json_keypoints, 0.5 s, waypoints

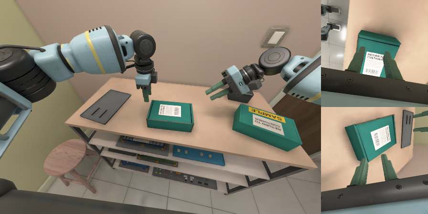R 579 -173 194, 2 70 -71, 2 71 71, 30. L 565 104 177, 1 0 -100, 100 -4 1, 40. Base. Head 6 44. Camera 189 8 480, 71 7 -70, 10 -99 0
{"right": {"points": [576.0, -257.6, 278.9, 578.1, -190.7, 176.2, 579.4, -155.3, 211.5]}, "left": {"points": [563.6, 104.3, 296.5, 595.2, 103.2, 176.9, 534.9, 105.4, 176.2]}, "base": [0.0, 0.0, 0.000], "head": [0.100, 0.774]}

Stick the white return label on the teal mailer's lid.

{"right": {"points": [576.2, -257.5, 279.1, 578.1, -190.6, 176.4, 579.4, -155.2, 211.6]}, "left": {"points": [571.6, 72.0, 260.5, 605.0, 70.9, 141.4, 544.7, 73.0, 139.7]}, "base": [-0.1, 0.0, 0.000], "head": [0.100, 0.772]}
